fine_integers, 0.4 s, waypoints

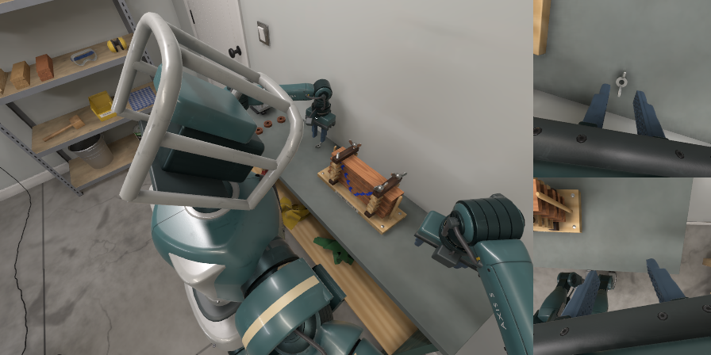R 376 -278 218, 25 7 -97, 26 -97 0, 64. L 543 288 59, 0 0 -100, -15 99 0, 33. Base. Camera 6 -294 750, 27 59 -76, 84 -53 -11
37551,-27836,21792,-30566,-4065,-4047,6403,54318,28845,5869,2393,-31291,-13,3277,0,0,0

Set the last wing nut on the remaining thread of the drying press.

37572,-27828,21781,-30565,-4065,-4047,6403,54342,28738,1338,2377,-31292,-12,3277,-1,1,0
